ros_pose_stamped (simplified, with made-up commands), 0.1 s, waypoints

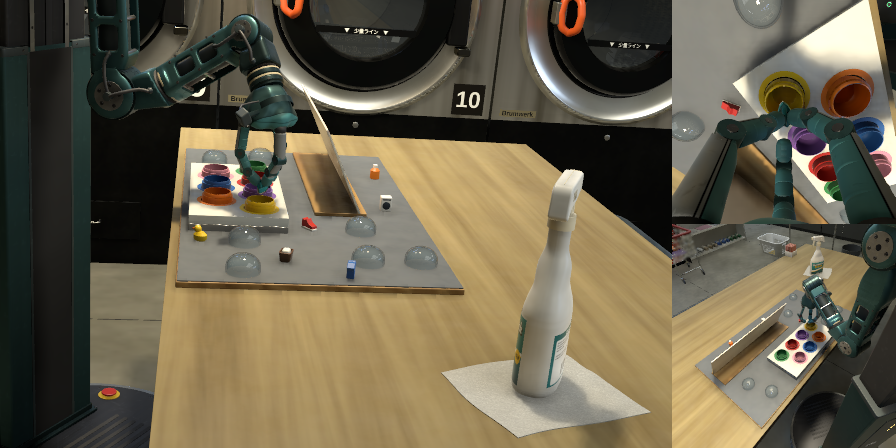R 371 47 96, 0 0 -100, -90 44 0, 18, tips 0 -8 153, 11 7 154, -26 15 152. Base. Camera 1205 -1396 560, -41 86 -31, 89 45 8
pose: {position: {x: 0.3712, y: 0.0466, z: 0.0963}, orientation: {x: 0.531, y: -0.848, z: 0.001, w: 0.003}}
gripper: {position: 0.0175}
thumb: {thumb_x: 0.0000, thumb_y: -0.0081, thumb_z: 0.1526}
index: {index_x: 0.0113, index_y: 0.0065, index_z: 0.1539}
middle: {middle_x: -0.0260, middle_y: 0.0150, middle_z: 0.1525}
base: {forward: 0.0000, left: 0.0000, turn_left: 0.000}

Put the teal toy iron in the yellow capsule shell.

pose: {position: {x: 0.3716, y: 0.0471, z: 0.0923}, orientation: {x: 0.531, y: -0.848, z: 0.001, w: 0.002}}
gripper: {position: 0.0155}
thumb: {thumb_x: 0.0000, thumb_y: -0.0076, thumb_z: 0.1523}
index: {index_x: 0.0100, index_y: 0.0059, index_z: 0.1524}
middle: {middle_x: -0.0258, middle_y: 0.0155, middle_z: 0.1524}
base: {forward: 0.0011, left: 0.0000, turn_left: 0.001}
